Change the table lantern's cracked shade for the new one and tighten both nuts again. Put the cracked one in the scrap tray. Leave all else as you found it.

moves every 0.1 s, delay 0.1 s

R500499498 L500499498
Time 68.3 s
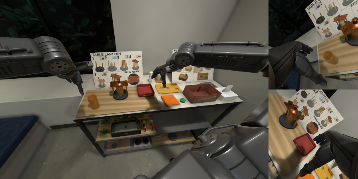C540 R535573357500600500452500587081t513490603i518589604m503590605r489590602l476588586e606522291 L438564333500600500549500413080t513510603i518411604m503410605r489410602l476412586e406510250

R500497498 L500497498
R500491498e500492501 L500491498e500492501
R500481499e499482501 L500482499e500483501
R499472499e499474501 L499472499e500475501
R499466498e499471501 L499466498e501471500
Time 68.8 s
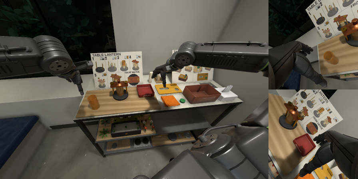C540 R535572357500600500452500587081t513490603i518589604m503590605r489590602l476588586e606522291 L438564333500600500549500413080t513510603i518411604m503410605r489410602l476412586e406510250

R500467498e499472501 L499467498e501471500
R500469498e500472501 L500469498e501472500
R500471499e500473501 L500471499e500473501
R500472499e500473501 L500472499e500473501
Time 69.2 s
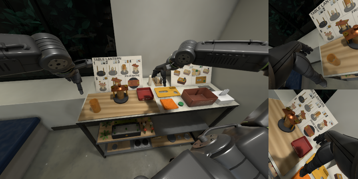C540 R535571357500600500451500587081t513490603i518589604m503590605r489590602l476588586e606522291 L438563333500600500549500413080t513510603i518411604m503410605r489410602l476412586e406510250

R500474499e500473501 L499474499e500474501
R500479498e500475502 L499479498e499476502
Re500483502 Le499484502
R499493498
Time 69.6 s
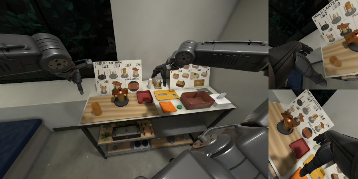C540 R535572357500600500452500587081t513490603i518589604m503590605r489590602l476588586e606522291 L438563333500600500549500413080t513510603i518411604m503410605r489410602l476412586e406510250

hold
hold
hold
R500499498
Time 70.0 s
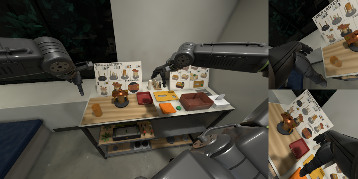C540 R535573357500600500451500587081t513490603i518589604m503590605r489590602l476588586e606523291 L438565333500600500549500413080t513510603i518411604m503410605r489410602l476412586e405510250

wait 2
Li501500500r500507501l500501501
Lm501500500r500532497l501517506
Li502500500m502500500r501553476l505544499
Lr502545460l506552476
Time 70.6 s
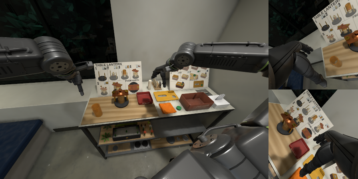C540 R535573357500600500451500587081t513490603i518589604m503590605r489590602l476588586e606523291 L438564333500600500549500413080t513510603i518411604m504410605r489423603l477417588e405510250

Lr501521460l504533460
hold
Ll500499485
Lr500499497
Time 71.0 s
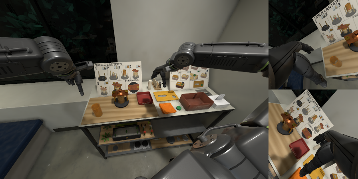C540 R535573357500600500451500587081t513490603i518589604m503590605r489590602l476588586e606523291 L438564333500600500549500413080t513511603i520411604m505410605r491467559l482468555e405510250

Rm500499500 Lr500500498
Ri498500500m500487500r500493501l500499501
Ri497500500m500460488r500468497l501483506
Ri496500500m501454471r501447475l505457499
